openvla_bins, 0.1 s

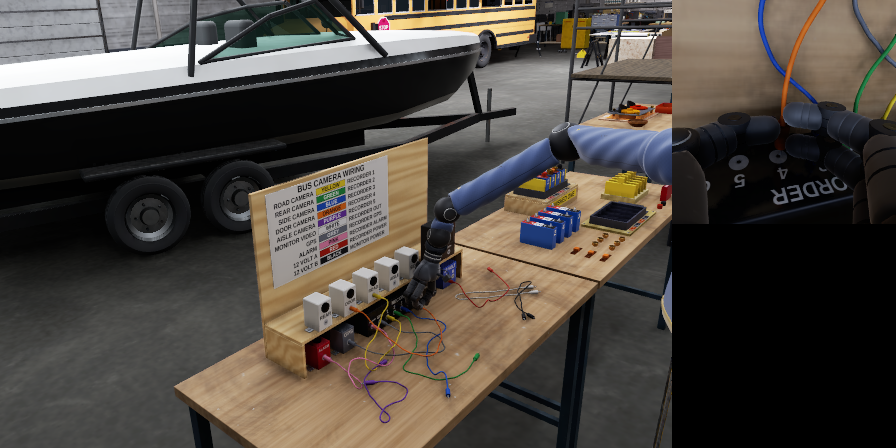R 282 288 1984, -24 94 26, -67 3 -74, 3, tips 0 -15 159, 15 9 159, -15 12 161. Base. Camera 1012, -5 -94 -35

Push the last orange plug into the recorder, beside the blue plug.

127 128 130 128 128 128 0 128 128 128 128 128 128 128 128 128 128 128 128
